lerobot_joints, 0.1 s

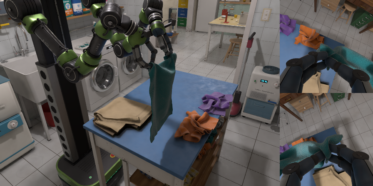R joints -6 39 105 33 -98 123, 701 -101 1321, 46 -1 -89, -27 -95 -14, 0, tips 0 -7 141, 12 10 144, -12 9 144. L joints -12 40 104 29 -95 126, 701 54 1322, 47 0 -88, 28 -95 14, 0, tips 0 6 141, 12 -6 143, -12 -6 143. Torso joints 780. Base. Camera 1110 -744 1638, -51 70 -51, 82 57 -3
{"right_j1.pos": -6.3, "right_j2.pos": 39.1, "right_j3.pos": 105.3, "right_j4.pos": 33.5, "right_j5.pos": -97.6, "right_j6.pos": 123.0, "right_grip.pos": 0, "right_thumb_x.pos": 0.0, "right_thumb_y.pos": -7.5, "right_thumb_z.pos": 141.3, "right_index_x.pos": 11.5, "right_index_y.pos": 9.5, "right_index_z.pos": 143.8, "right_middle_x.pos": -11.5, "right_middle_y.pos": 9.4, "right_middle_z.pos": 143.8, "left_j1.pos": -11.5, "left_j2.pos": 39.6, "left_j3.pos": 104.1, "left_j4.pos": 29.4, "left_j5.pos": -94.9, "left_j6.pos": 125.5, "left_grip.pos": 0, "left_thumb_x.pos": 0.0, "left_thumb_y.pos": 6.2, "left_thumb_z.pos": 141.0, "left_index_x.pos": 11.5, "left_index_y.pos": -5.7, "left_index_z.pos": 143.2, "left_middle_x.pos": -11.5, "left_middle_y.pos": -5.7, "left_middle_z.pos": 143.2, "t1.pos": 780.3, "forward.pos": 0.0, "left.pos": 0.0, "turn_left.pos": 0.0}

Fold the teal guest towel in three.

{"right_j1.pos": -6.3, "right_j2.pos": 39.0, "right_j3.pos": 105.4, "right_j4.pos": 33.5, "right_j5.pos": -97.6, "right_j6.pos": 123.0, "right_grip.pos": 0, "right_thumb_x.pos": 0.0, "right_thumb_y.pos": 13.7, "right_thumb_z.pos": 128.4, "right_index_x.pos": 11.5, "right_index_y.pos": -8.0, "right_index_z.pos": 135.0, "right_middle_x.pos": -11.5, "right_middle_y.pos": -8.9, "right_middle_z.pos": 134.9, "left_j1.pos": -11.5, "left_j2.pos": 39.6, "left_j3.pos": 104.2, "left_j4.pos": 29.4, "left_j5.pos": -94.9, "left_j6.pos": 125.5, "left_grip.pos": 0, "left_thumb_x.pos": 0.0, "left_thumb_y.pos": -14.9, "left_thumb_z.pos": 128.1, "left_index_x.pos": 11.5, "left_index_y.pos": 11.3, "left_index_z.pos": 134.2, "left_middle_x.pos": -11.5, "left_middle_y.pos": 11.0, "left_middle_z.pos": 134.3, "t1.pos": 780.3, "forward.pos": -0.1, "left.pos": 0.0, "turn_left.pos": 0.0}
